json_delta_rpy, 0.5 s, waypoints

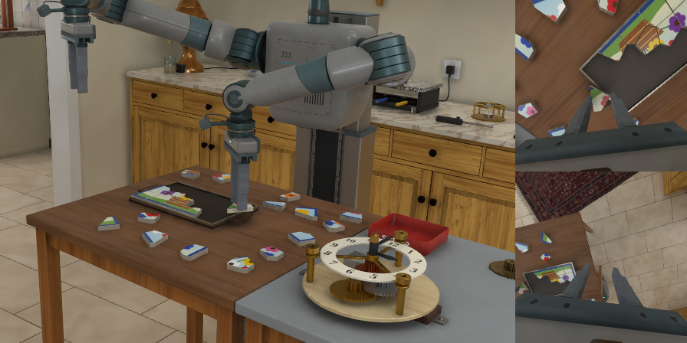R 619 -401 283, 0 0 -100, -46 -89 0, 53. L 561 71 52, -1 1 -100, -66 -75 0, 44. Base. Camera 1874 923 607, -82 -50 -29, -53 85 4

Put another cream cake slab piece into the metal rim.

{"right": {"position": {"x": -0.4, "y": -0.1, "z": 0.2}}, "left": {"position": {"x": 34.6, "y": -70.1, "z": -8.2}, "rotation": {"roll": -0.5, "pitch": -0.5, "yaw": 5.4}, "grip": 0.31}, "base": {"forward": -0.1, "left": 0.0, "turn_left": 0.0}}
